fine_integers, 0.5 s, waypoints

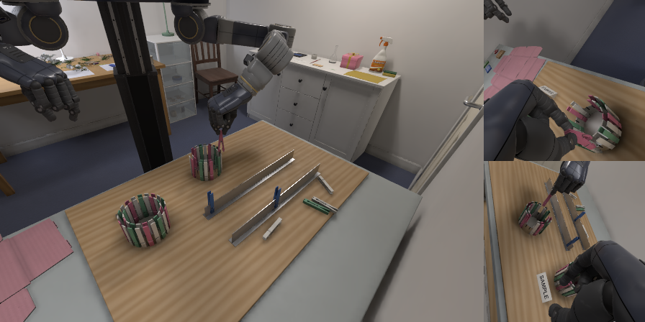R 404 -168 250, 0 0 -100, 36 93 0, 14, tips 15 26 124, 15 68 125, 7 44 74, -10 41 66, -21 39 59. L 434 174 157, -1 -7 -100, 16 98 -7, 0, tips 16 -39 124, 17 -54 125, 7 -45 63, -10 -43 56, -22 -41 51. Base. Camera 942 -14 473, -70 36 -61, 42 90 4
40359,-16834,25028,-5827,-30865,-67,1447,1455,2617,12406,1518,6757,12530,652,4371,7379,-986,4075,6566,-2115,3921,5949,43356,17391,15687,-2598,-31226,1083,0,1617,-3854,12352,1689,-5418,12477,654,-4466,6307,-994,-4318,5568,-2177,-4144,5115,0,0,0

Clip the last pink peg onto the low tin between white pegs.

40380,-16829,25025,-5826,-30860,-78,1465,1473,2670,12382,1437,6782,12499,647,4381,7400,-989,4087,6497,-2083,3923,5917,43338,17001,10592,-2748,-31258,1000,0,1913,-5311,11828,1906,-3988,11883,652,-4463,6291,-1004,-4340,5526,-2111,-4056,5195,-1,1,-2
